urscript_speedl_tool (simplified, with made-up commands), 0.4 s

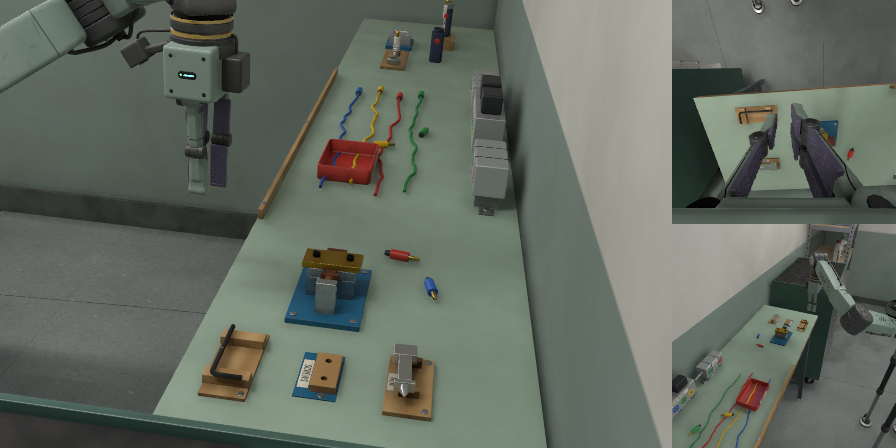R -123 357 836, 0 100 -1, 22 1 98, 17. Base. Camera 543, 3 44 90, 100 -6 0

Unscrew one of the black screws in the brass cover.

speedl(in_tool([-0.001, 0.095, 0.016, -0.02, 0.00, 0.04]), a=5)
rq_move(218)
set_base([0.000, 0.000, 0.000])
